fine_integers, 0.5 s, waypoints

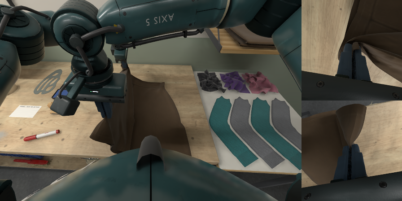R 299 120 910, 0 10 -100, 0 100 10, 3. L 670 136 819, 26 3 -96, -97 1 -26, 3. Base. Head 0 49. Camera 107 1 1184, 65 0 -76, 0 -100 0
29906,11961,91008,76,-31341,-1538,257,66957,13561,81931,-20587,20735,-2395,313,0,0,0,3,8580

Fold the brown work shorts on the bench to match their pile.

29855,12126,87441,89,-31321,-1584,0,67127,14062,79362,-20532,20720,-2871,0,4,17,0,2,8575
